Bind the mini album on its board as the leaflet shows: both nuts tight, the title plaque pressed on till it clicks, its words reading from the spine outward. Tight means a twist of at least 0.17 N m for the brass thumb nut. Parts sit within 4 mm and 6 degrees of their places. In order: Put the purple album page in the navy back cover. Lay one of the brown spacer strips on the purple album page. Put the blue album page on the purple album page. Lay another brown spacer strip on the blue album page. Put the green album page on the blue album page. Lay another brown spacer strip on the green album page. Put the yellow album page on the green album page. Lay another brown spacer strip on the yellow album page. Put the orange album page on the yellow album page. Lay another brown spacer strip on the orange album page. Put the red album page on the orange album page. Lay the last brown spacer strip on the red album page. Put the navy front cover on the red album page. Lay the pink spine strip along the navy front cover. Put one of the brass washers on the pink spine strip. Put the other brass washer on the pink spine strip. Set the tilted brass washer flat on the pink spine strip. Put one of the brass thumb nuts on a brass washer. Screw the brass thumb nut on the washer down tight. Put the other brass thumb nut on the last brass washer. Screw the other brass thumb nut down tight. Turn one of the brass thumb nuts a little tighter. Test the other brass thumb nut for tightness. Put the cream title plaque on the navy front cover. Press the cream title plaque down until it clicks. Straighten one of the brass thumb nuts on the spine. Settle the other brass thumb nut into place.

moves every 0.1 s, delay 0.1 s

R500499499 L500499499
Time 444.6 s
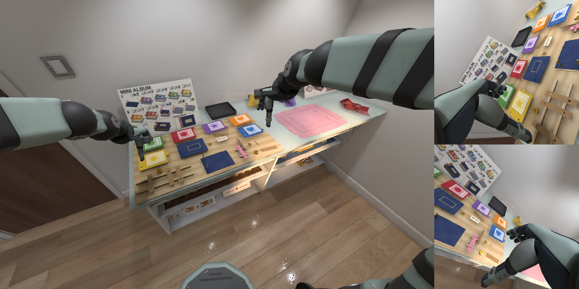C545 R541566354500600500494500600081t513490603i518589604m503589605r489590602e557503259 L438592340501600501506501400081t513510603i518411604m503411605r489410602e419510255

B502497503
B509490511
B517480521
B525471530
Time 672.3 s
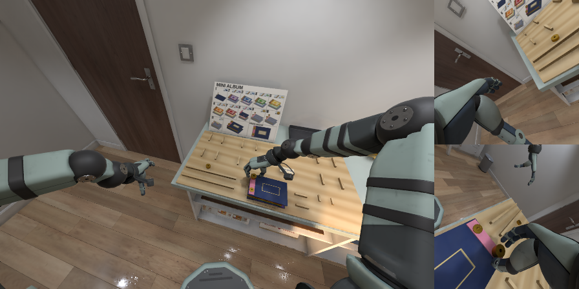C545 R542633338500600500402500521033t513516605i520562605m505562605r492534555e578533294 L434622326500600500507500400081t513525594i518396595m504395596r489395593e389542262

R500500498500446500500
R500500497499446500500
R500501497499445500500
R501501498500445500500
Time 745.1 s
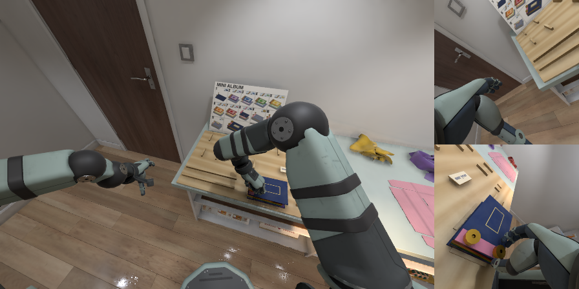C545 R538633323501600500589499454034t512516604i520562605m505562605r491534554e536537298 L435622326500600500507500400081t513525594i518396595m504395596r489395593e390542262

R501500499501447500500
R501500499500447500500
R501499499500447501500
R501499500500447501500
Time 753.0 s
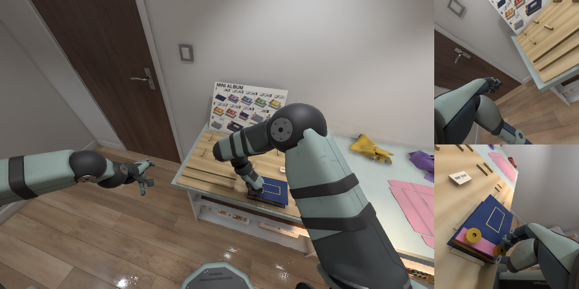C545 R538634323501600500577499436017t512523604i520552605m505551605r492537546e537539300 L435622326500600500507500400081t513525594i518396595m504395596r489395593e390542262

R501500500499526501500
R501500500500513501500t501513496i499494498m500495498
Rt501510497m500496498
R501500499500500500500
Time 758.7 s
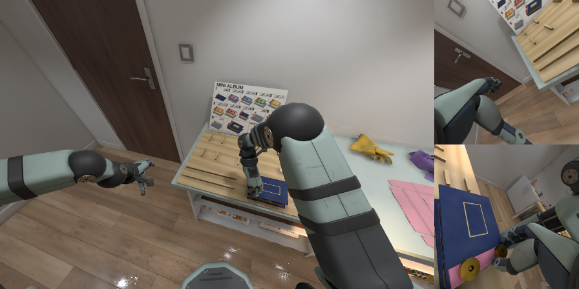C545 R538634323501600500523499403028t513519604i520559605m506559605r492534555e534537298 L435622326500600500507500400081t513525594i518396595m504395596r489395593e390542262

R501500499500501500500i500496500m500496500
R501499499500507500500t500503500i500496500m500496500
R501499499500516500500t500503500i499496500m500496500
R501500499500530500500t500498500i499496500m500495500
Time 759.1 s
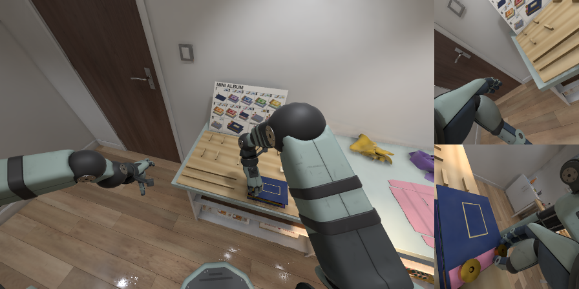C545 R538634323501600499519499402021t513521604i520554605m505555605r492534555e536537298 L435622326500600500507500400081t513525594i518396595m504395596r489395593e390542262

R501500499501542500500t500499500i500499500m500499500
R501499499501546501500t501509498i499497499m500496498r500500499
R501499500500547501500t502520494i499494497m499492496r500500497
R500500500500548500500t503523493i499492497m499489495e555499491
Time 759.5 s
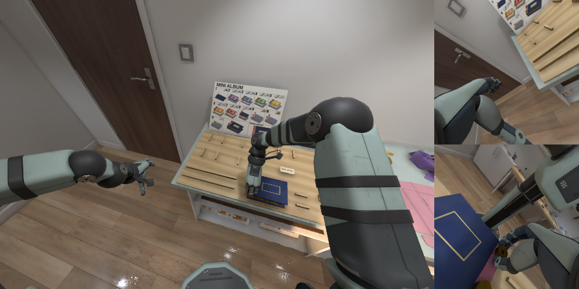C545 R538634323500600500463500407020t512520604i520552605m506554606r492534555e557535300 L435622326500600500507500400081t513525594i518396595m504395596r489395593e389542262

R500499499500547500500t502517495i499494498m499491496
R501499499500547500500t502515496r500500498
R501499499500547500500t502516495i498493498m500490496r500500498
R501499499500547500500t502518494i498491497m500488495r500500498
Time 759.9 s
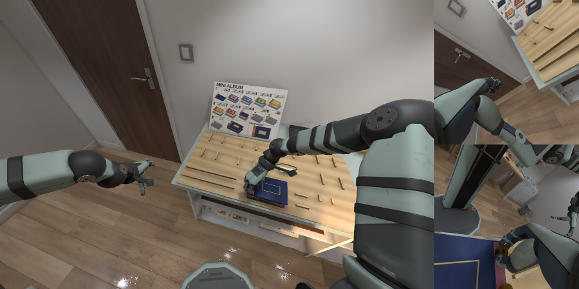C545 R538635323500600499410500455017t512524604i520552605m505555605r492534552e578534295 L434621326500600500507500400081t513525594i518396595m504395596r489395593e389542262

R501499499500544500500t503521493i498490497m500487495r500500498
R501499500500527500500t503522492i498489496m500487494r500500498
R501499500500509500500t502518494i499491497m500488495r500501498
Rt502520493i498490496m500487494r500501498
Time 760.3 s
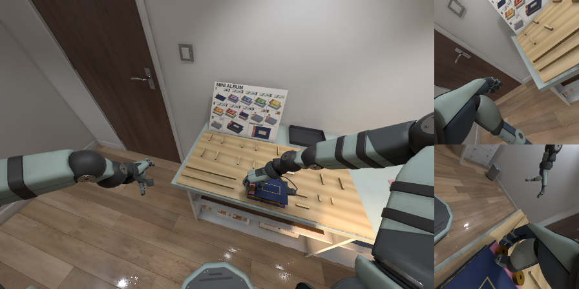C545 R538635324499600499401499514017t513524604i520552605m505555605r492534550e589532288 L434621326500600500507500400081t513525594i518396595m504395596r489395593e389542263

Rt502521492i498489496m500486494
Rr500501499
Rr500501499
hold
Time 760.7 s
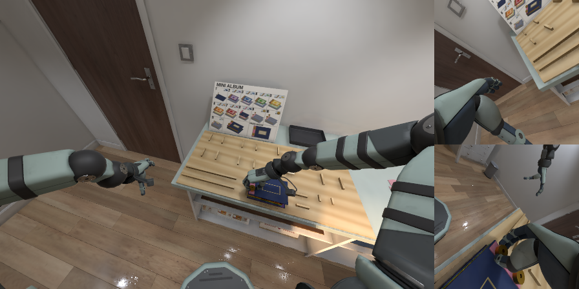C545 R538635323499600499401500515017t513524604i520552605m506555605r492535548e589532287 L435622326500600500507500400081t513525594i518396595m504395596r489395593e390542262

hold
hold
R501499500501507500500
R501499500501517500500
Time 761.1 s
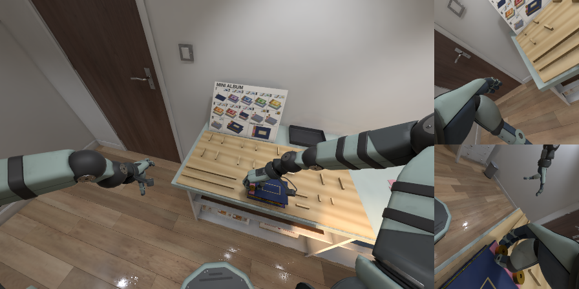C545 R538635324499600499401499516017t513524604i520552605m506555605r492536547e589532287 L435622326500600500507500400081t513525594i518396595m504395596r489395593e390542262

R501499500500526500500
R501499500500532500500
R501500500500536499500e501496496
R502500500500534499500
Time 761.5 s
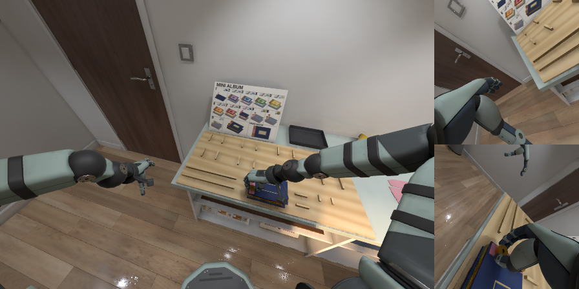C545 R538635324499600500417500555017t513524604i520552605m506555605r492536547e591530285 L435621326500600500507500400081t513525594i518396595m504395596r489395593e390542262

R502499500500521500500
hold
hold
hold
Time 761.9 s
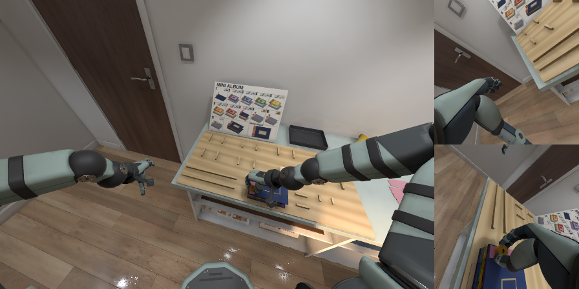C545 R538634324499600500434500575017t513524604i520552605m506555605r492536547e590529284 L435622326500600500507500400081t513525594i518396595m504395596r489395593e390542262

R502500499501507500500
R502500499500516500500
R502500499499526499500
R502500500499533499500
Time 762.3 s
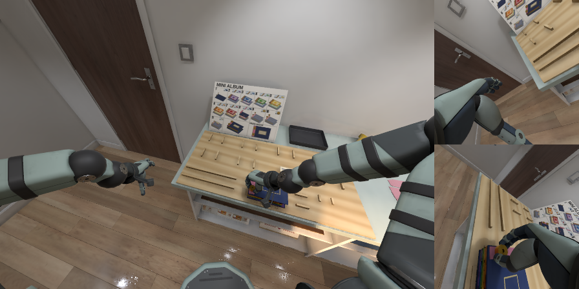C545 R538635324499600500448500585017t514524604i520552605m506555605r492536547e588528285 L435622326500600500507500400081t513525594i518396595m504395596r489395593e390542262

R502500499500535499500
R502500499500533499500
R502500499500522499500
hold
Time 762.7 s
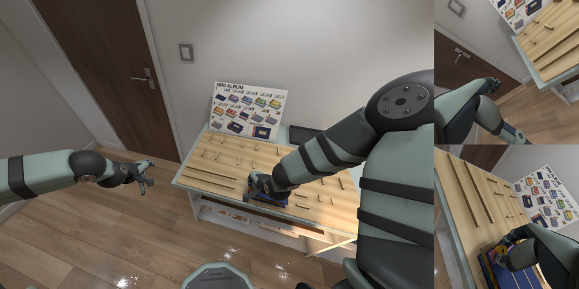C545 R538634324499600500490500599017t514524604i520552605m506554605r492536547e564521289 L435622326500600500507500400081t513525594i518396595m504395596r489395593e390542262

Rt499521492i499491497
hold
R503500499500501500500
R502500499500507500500
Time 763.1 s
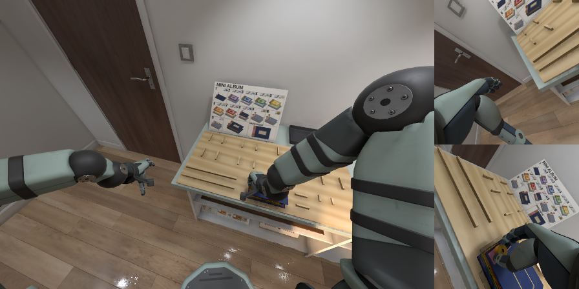C545 R538634324499600500497500600016t514524604i521552605m506554605r492536547e559521289 L435622326500600500507500400081t513525594i518396595m504395596r489395593e390542262

R502500498499515500500
R502500499499525499500
R503500499500533499500
R503500498500536499500
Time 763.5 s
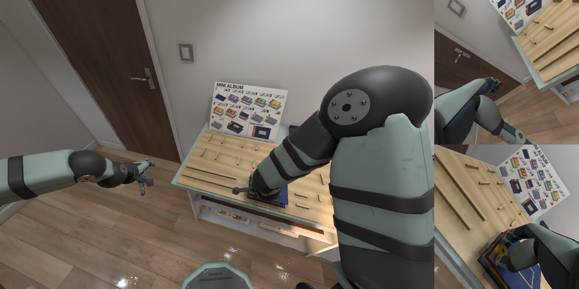C545 R538634324499600500526500597016t513524604i521552605m506554605r492536547e547520288 L435622326500600500507500400081t513525594i518396595m504395596r489395593e390542262

R503500498500535499500e475508501
R503500498500523500500
hold
hold
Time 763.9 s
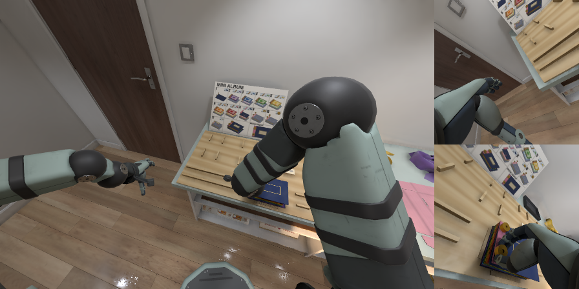C545 R539634324500600501561499579016t512524604i521551605m506554605r492536547e536523287 L435622326500600500507500400081t513525594i518396595m504395596r489395593e390542262

Rt503522492
R503500498499501499500
R503500498499507499500
R503500498500515500500
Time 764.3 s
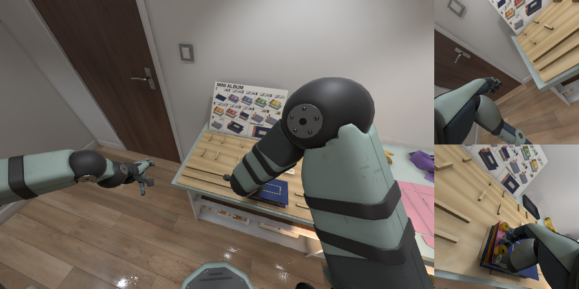C545 R538634324500600501564499577016t512524604i521551605m506554605r492536547e535523287 L435622326500600500507500400081t513525594i518396595m504395596r489395593e390542262

R503500498500527500500
R503500498499537500500e501514513
R502500498499541500500
R503501498499541500500e503517515
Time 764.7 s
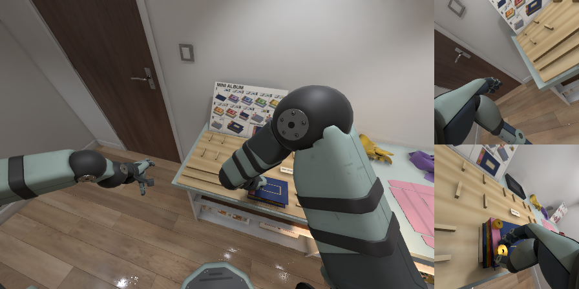C545 R539634324500600501591499542016t512523604i521551605m506554605r492536547e533526290 L435622326500600500507500400081t513525594i518396595m504395596r489395593e390542263

R502500497499526500500
R502500497499510500500
hold
Rt505523492m498487494
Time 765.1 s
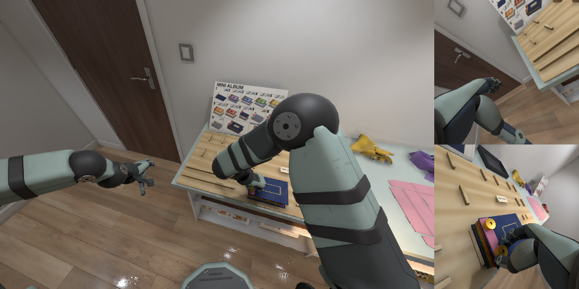C545 R539634324501600501599499511016t510523604i521551605m506554605r492536547e534531293 L435622326500600500507500400081t513525594i518396595m504395596r489395593e390542262

hold
hold
R502500497500506500500
R502500497500515500500t506523491
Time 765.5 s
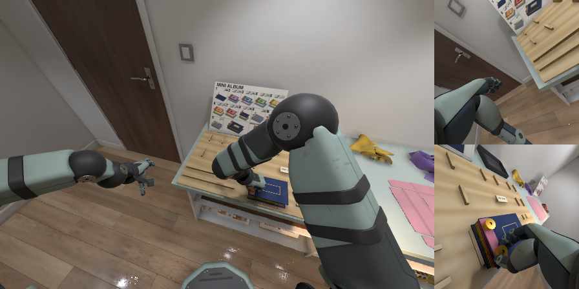C545 R539634324501600501600499510016t511523604i521551605m505553605r492536547e534531293 L435622326500600500507500400081t513525594i518396595m504395596r489395593e390542262

R502500498499523500500
R502500498499529500500
R502500498500532501500
R502500498500531501500
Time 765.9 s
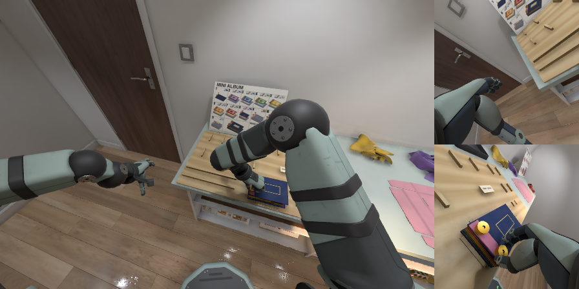C545 R539635324501600501596499473016t511523604i521551605m505553605r492536547e534535296 L435622326500600500507500400081t513525594i518396595m504395596r489395593e390542262

R501500498499520500500
Rt505525491i498492497m500485493
hold
hold
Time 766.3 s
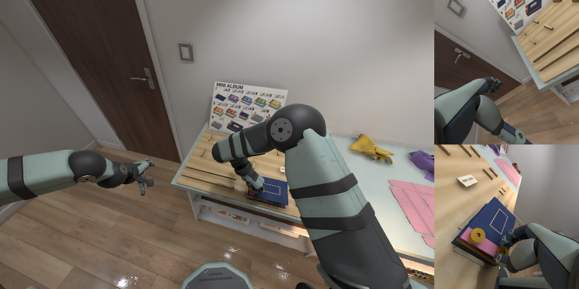C545 R539635324502600500587499451014t513525604i520549604m505553605r492536547e536538299 L435622325500600500507500400081t513525594i518396595m504395596r489395593e390542262

hold
hold
R500500497500499501500t502518494i498494498m499488495
R500500495500497501500t501506499i499498500m500496499
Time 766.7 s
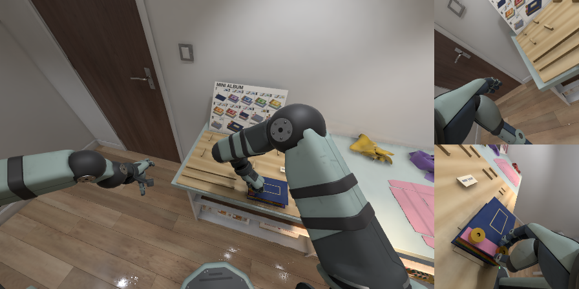C545 R539635324502600501587499451014t514525604i521549604m506553605r492536547e536538299 L435622326500600500507500400081t513525594i518396595m504395596r489395593e390542262

R500500495499496501500t500499500i500501500m500501500
R500500496499494501500
R500500497499489501500i500500499
R500499498499481501500t499501499i500500499m500502500
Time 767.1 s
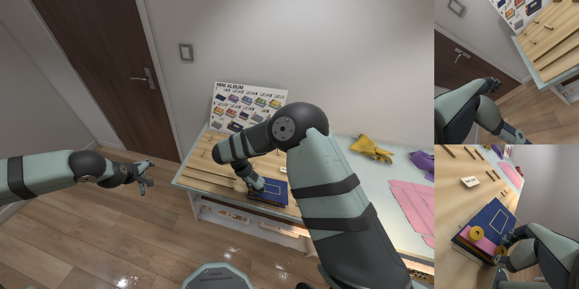C545 R539634323501600501590499457019t515521604i521551605m506554605r492536547e536537298 L435622326500600500507500400081t513525594i518396595m504395596r489395593e390542262

R501499498500466501500t498499499i500502500m500504500
R501499498500452501500t497495499i500508500m500507500r500499502
R501498497500446500500t496494500i499510501m500506500r500499504
R501498498500445500500t497495500r500499504
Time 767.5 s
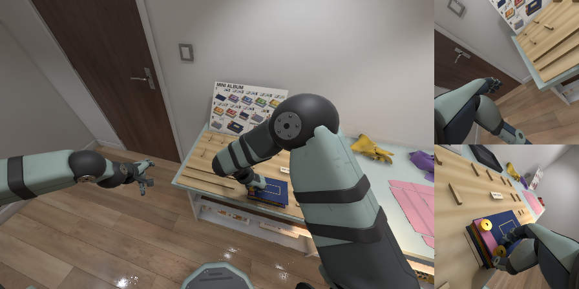C545 R539634323500600501599500512027t514518604i521556604m506559605r492535548e534531294 L435622326500600500507500400081t513525594i518396595m504395596r489395593e390542262

R501499500500446500500t499499501m500502500r500499505
R501499501500447501500r500499505
R501499500500448501500e533489500
R501499500500450501500
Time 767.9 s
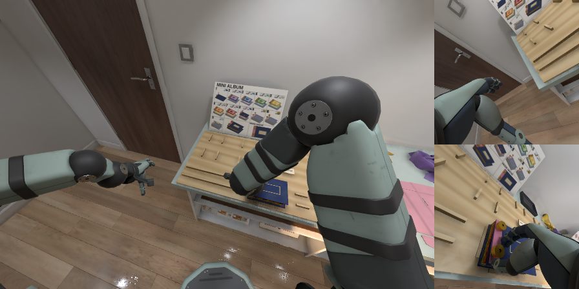C545 R539634324500600500559500581034t512515604i520562605m506562605r492534554e538523289 L435622326500600500507500400081t513525594i518396595m504395596r489395593e390542263

R501500500500456501500
R501500500501463500500
R500500500501466500500
R500500500500466500500
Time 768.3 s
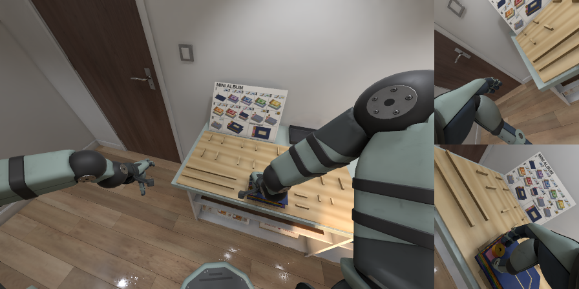C545 R539634324500600500499500600033t512516605i520562605m506562605r492534555e561522290 L435622326500600500507500400081t513525594i518396595m504395596r489395593e389542262

R501500500500466500500
R501499500500465501500e552517486
R500499500501468501500e530511489
R499499500501475500500
